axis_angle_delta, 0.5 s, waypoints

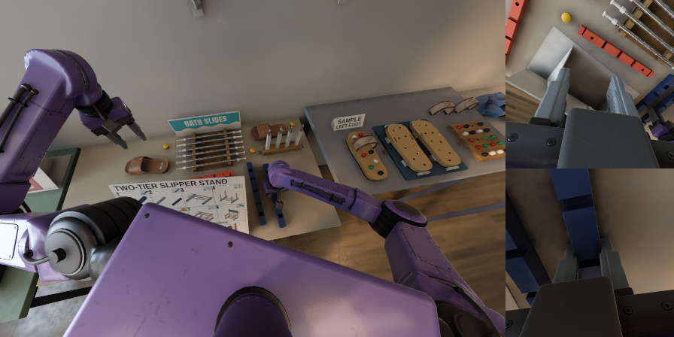R 373 2 17, 0 0 -100, 49 -87 0, 26. L 300 460 332, 0 0 -100, 77 -64 0, 46. Base. Head 17 63. Camera 110 19 749, 43 13 -89, 30 -96 0

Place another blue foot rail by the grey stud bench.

right position: 2.9 0.1 6.6; rotation: 0.14 0.03 0.99 0.5; gripper: 1.2
left position: 0.0 0.0 0.0
head: -0.1 -0.1
